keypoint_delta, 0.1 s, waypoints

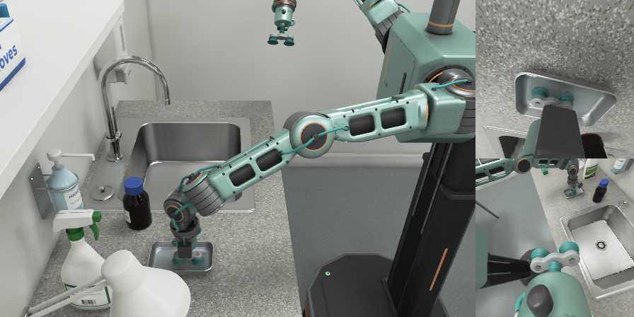R 132 482 1279, -10 71 -70, -99 -2 12, 40. L -117 860 769, 1 100 -1, -100 1 0, 0. Camera 861, 0 58 82, 100 -1 0

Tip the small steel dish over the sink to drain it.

R500500500 L500501500500501500500501500
